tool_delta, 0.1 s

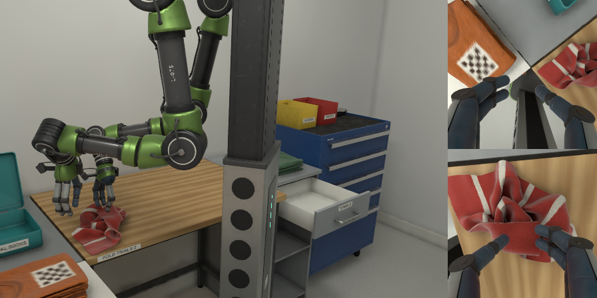R -401 609 1324, -8 100 -4, -64 -2 77, 38, tips 0 -28 145, 12 27 147, -12 27 147. L -422 504 1077, 0 100 0, 11 0 99, 38, tips 0 28 145, 12 -27 147, -12 -28 147. Base. Camera 1497, 1 28 96, 100 -3 0

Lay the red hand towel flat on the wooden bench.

R499500509500498499501t500499500i500500500m500500500 L500500500500500500501t500501500i500500500m500500500 B500500500
